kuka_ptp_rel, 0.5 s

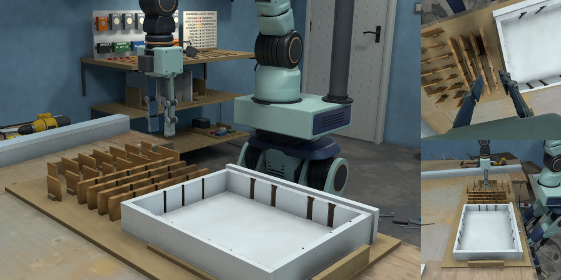R joints -7 18 -11 113 4 49 -5, 457 -14 991, -1 0 -100, 1 100 0, 45. Torso joints 368. Base. Camera 1201 867 1268, -69 -67 -26, -70 72 1

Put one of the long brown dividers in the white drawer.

PTP_REL {A1 1.77, A2 9.65, A3 1.87, A4 3.51, A5 2.69, A6 -13.30, A7 -2.13}
GRIP(29.8)
